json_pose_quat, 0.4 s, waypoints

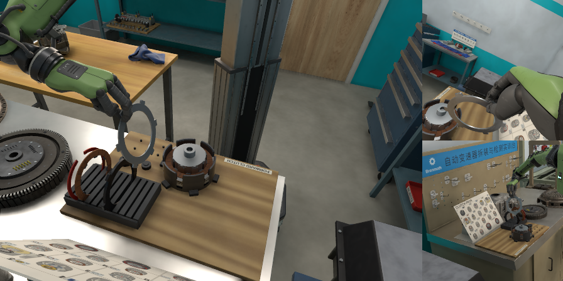R 196 -602 285, 17 39 -91, 74 56 38, 0, tips 16 43 123, 25 54 125, 6 55 124, -10 43 55. Base. Camera 653 -704 617, -61 44 -66, 53 84 7
{"arm": {"position": [0.196, -0.602, 0.285], "rotation": [0.004, -0.418, -0.882, -0.217], "gripper": 0.000, "thumb": [0.016, 0.043, 0.123], "index": [0.025, 0.054, 0.125], "middle": [0.006, 0.055, 0.124], "ring": [-0.010, 0.043, 0.055]}, "base": [0.000, 0.000, 0.000]}

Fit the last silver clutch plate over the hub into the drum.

{"arm": {"position": [0.191, -0.586, 0.238], "rotation": [-0.171, -0.289, -0.927, -0.169], "thumb": [0.019, 0.076, 0.104], "index": [0.019, 0.033, 0.115], "middle": [0.005, 0.038, 0.115], "ring": [-0.010, 0.042, 0.056]}}
